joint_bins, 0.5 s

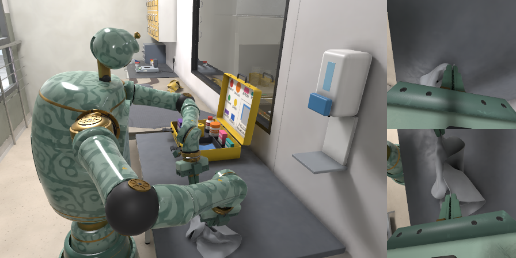R joints 105 75 -113 116 -90 70 -86, 406 -280 78, -5 45 -89, 99 13 1, 2. L joints 90 5 -96 105 95 -86 56, 385 -98 64, 9 -25 -97, 95 33 0, 2. Torso joints 275. Base. Camera 223 -944 663, 16 91 -38, 99 -16 3

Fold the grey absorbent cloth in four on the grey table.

149 117 124 134 123 137 151 0 137 155 139 150 146 122 102 1 128 128 128 128
